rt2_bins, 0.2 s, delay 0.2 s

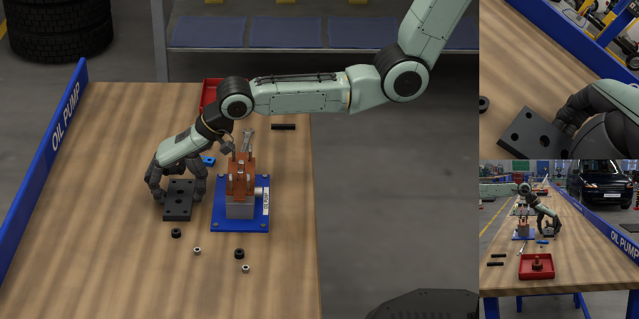R 690 112 839, 0 0 -100, 100 1 0, 56, tips 20 18 149, 31 93 150, 8 94 150, -13 48 80. Base. Camera 471 1494 1859, 5 -83 -56, -100 -5 -2

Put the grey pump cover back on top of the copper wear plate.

0 128 128 128 128 128 128 170 129 135 127 128 125 128 128 125 126 128 128 126 128 128 128
